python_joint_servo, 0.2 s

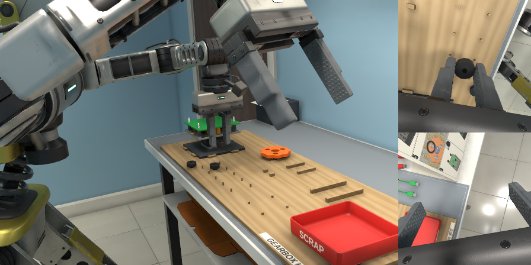R joints 126 70 -96 88 -110 102 -123, 470 -514 289, 37 -41 -83, -74 -67 0, 110. L joints 93 16 -85 91 94 -96 2, 433 14 97, -1 0 -100, -96 -29 1, 25. Torso joints 303. Base. Camera 328 -906 378, 6 96 -27, 99 -9 -8
right.servo_j([2.191, 1.225, -1.674, 1.532, -1.919, 1.777, -2.152])
right.gripper.move(0.110)
left.servo_j([1.630, 0.280, -1.486, 1.583, 1.638, -1.676, 0.030])
left.gripper.move(0.025)
torso.move(0.303)
base.move(0.000, 0.000, 0.000)

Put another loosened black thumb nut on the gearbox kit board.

right.servo_j([2.193, 1.223, -1.673, 1.528, -1.918, 1.779, -2.155])
left.servo_j([1.569, 0.289, -1.553, 1.601, 1.576, -1.588, 0.032])
left.gripper.move(0.014)
torso.move(0.301)
